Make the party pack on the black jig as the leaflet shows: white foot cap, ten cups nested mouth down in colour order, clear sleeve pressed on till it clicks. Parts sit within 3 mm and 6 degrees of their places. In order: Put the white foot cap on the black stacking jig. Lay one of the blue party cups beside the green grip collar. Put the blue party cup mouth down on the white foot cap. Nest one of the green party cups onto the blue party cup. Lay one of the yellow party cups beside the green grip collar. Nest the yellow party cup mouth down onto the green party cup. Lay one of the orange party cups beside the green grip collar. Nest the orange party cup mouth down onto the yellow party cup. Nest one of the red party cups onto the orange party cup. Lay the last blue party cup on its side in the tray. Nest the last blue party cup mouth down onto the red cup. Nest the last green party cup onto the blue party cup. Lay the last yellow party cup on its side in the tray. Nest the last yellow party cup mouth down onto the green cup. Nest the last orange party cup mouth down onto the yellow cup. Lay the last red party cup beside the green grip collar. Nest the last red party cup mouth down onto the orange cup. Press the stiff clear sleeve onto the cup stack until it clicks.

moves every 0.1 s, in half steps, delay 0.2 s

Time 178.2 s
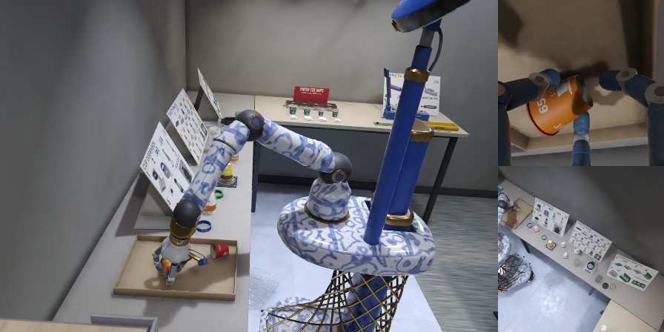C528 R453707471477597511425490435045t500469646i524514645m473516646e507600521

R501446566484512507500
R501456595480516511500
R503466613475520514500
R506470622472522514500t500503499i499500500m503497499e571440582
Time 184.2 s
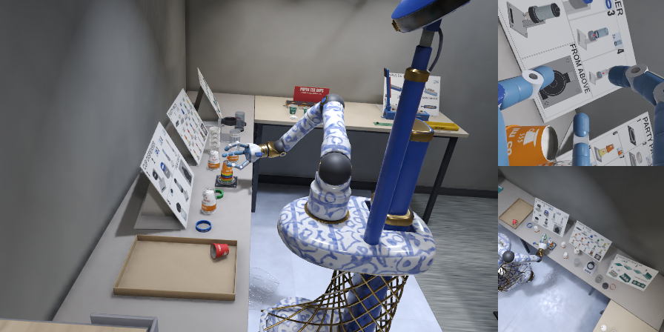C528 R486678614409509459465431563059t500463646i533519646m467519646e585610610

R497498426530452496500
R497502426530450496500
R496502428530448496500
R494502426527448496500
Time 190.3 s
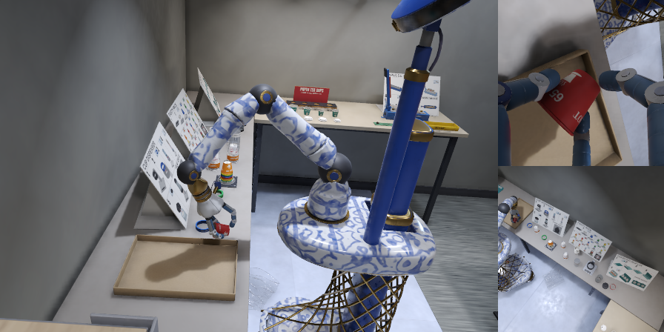C528 R492693513545589507556477420044t500469646i524514645m473516646e517587544

R517494571500554500500e537480554
R516494569501554501500e538480547
R516496566501554501500e540480540
R516496569500554500500
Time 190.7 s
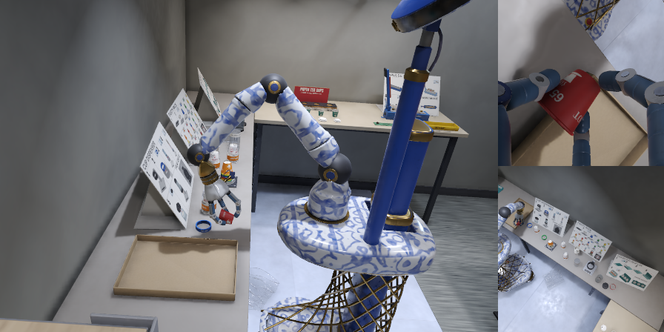C528 R495692528543590488519478404044t500469646i524514645m473516646e526581556

R516496569500552500500
R514496568501552499500
R516498566500552500500
R514500568501554501500
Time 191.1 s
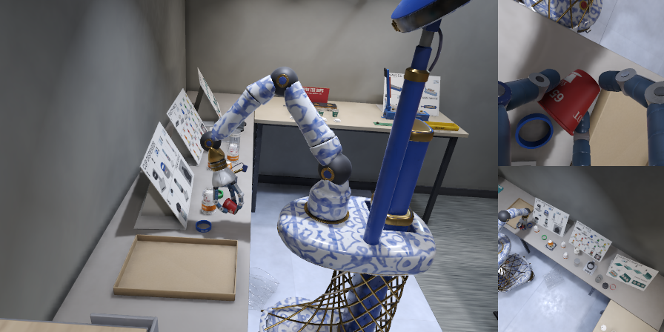C528 R498691543534590472479479405044t500469646i524514645m473516646e535578563

R513502566501554501500
R510504564500552500500
R507508564499554501500
R504510564497554503500
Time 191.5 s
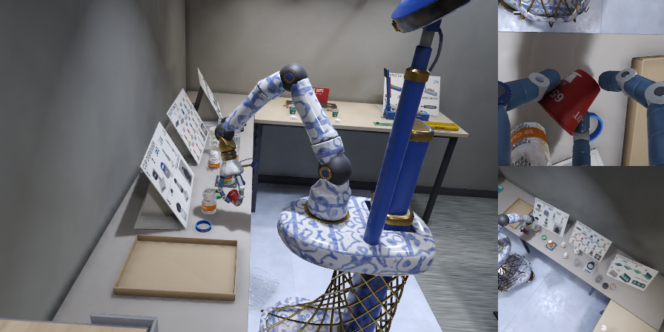C528 R500691557520590461442479421044t500469646i524514645m473516646e543576569

R503512562496552501500
R500518562496552501500
R497522559496552501500
R497528557497548500500
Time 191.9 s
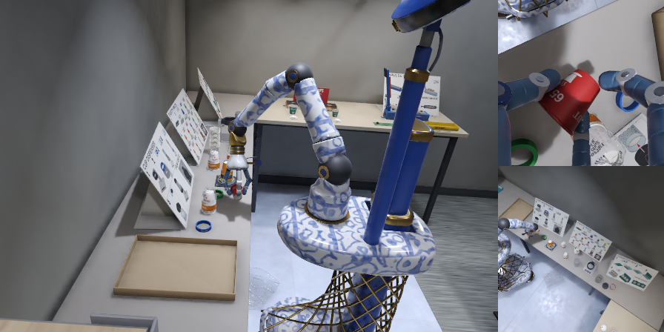C528 R500694571502589454416476452044t500469646i524514645m474516646e548578577

R496534549497540500500
R497544534497530500500
R499546521499518501500
R499542510
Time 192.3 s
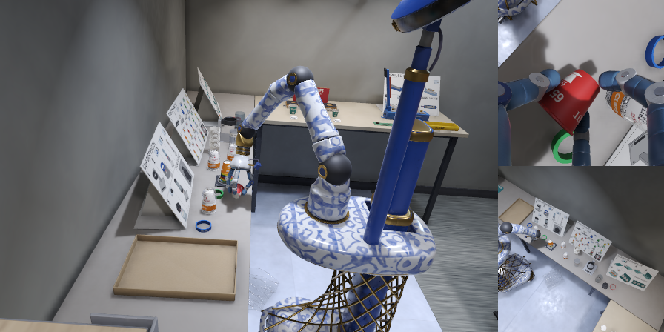C528 R499702581488587453405476480044t500469646i524514645m474516646e549583584

R500534503501502501500t500502500m501497500
R500522500t500501500m500499500
R501512499t500499500m500501500
R500504500500500500500t500498500i501501500m499501500
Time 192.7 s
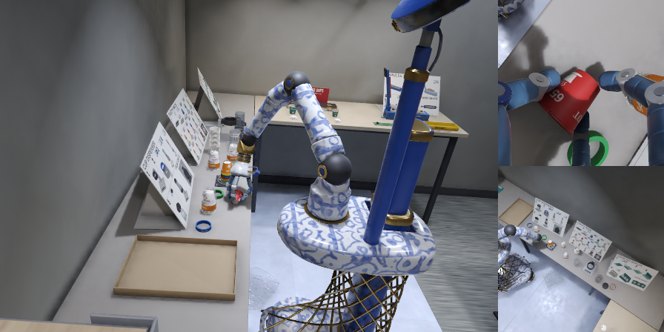C528 R498710583485587453404475484044t500469646i524514645m473516647e548588588

Rt500498500i502501500m498501500
Rt500497500i503502500m497501500
Rt500497500i504502500m497501500
Ri504502501
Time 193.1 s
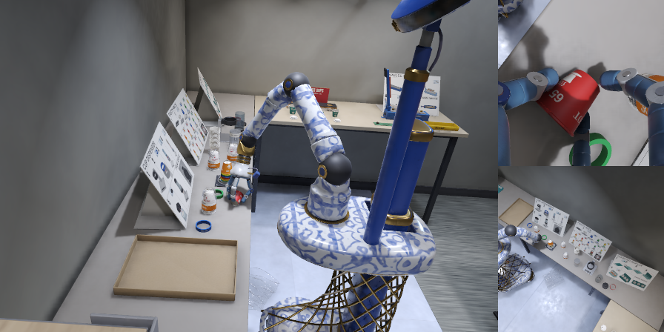C528 R498710583485587453404475484049t500466646i525515645m471517647e548588589

Ri504502501m498501500
Rt500499500i503502501
R500500497507500499500i503501500
R499498496514500497500t500499500i502501500
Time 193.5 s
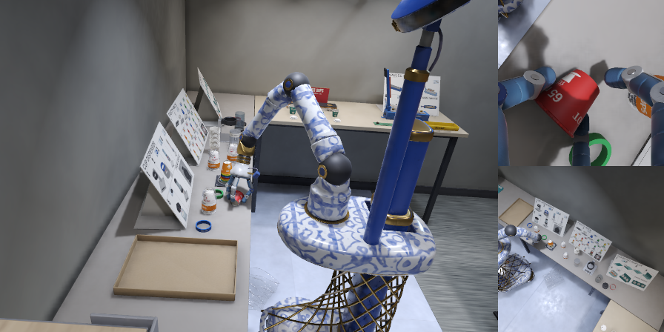C528 R498710583485587453404475484055t500464646i530517646m469518647e548588589

R497498492525500492500
R496500490538500487500
R493502487547498484500
R493502484552498484500
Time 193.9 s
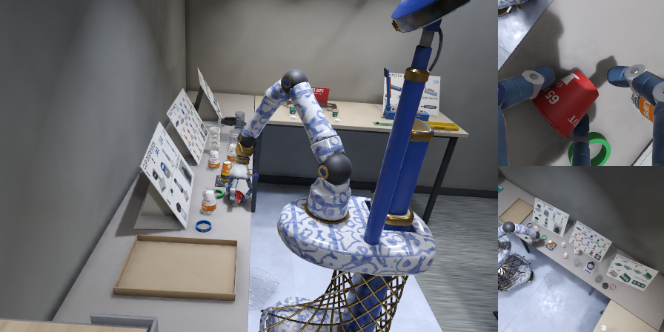C528 R498711582492596475403487479057t500463646i532518646m468519647e542582579

R494504486551498486500
R494504489544500487500t500503500i498499500m502498500
R494504492533500490500t500505500i496498500m504497500
R496502496521500493500m504497500
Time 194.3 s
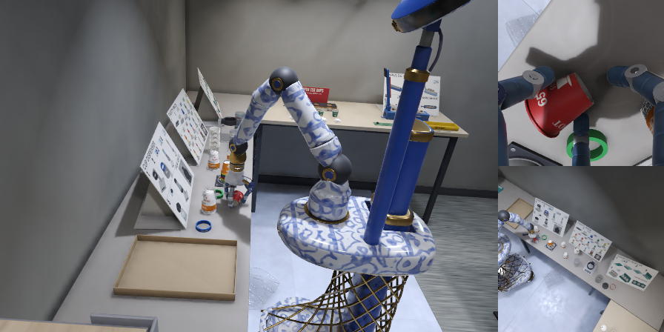C528 R498712580502600508403504477055t500465646i531518646m469518647e530578555

R499502499513500496500t500505500i496498500m505497500
Rt500500501i496498500m501500500
Rt500499500
Rt500502499i500499500m503498499
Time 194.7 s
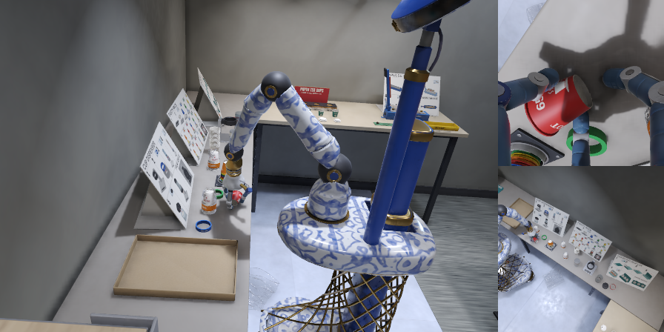C528 R497713580504599515403508477048t500468647i527516646m472517647e525579546

Rt500505498i498499499m505497498
Rt500505499
hold
Rm503496499
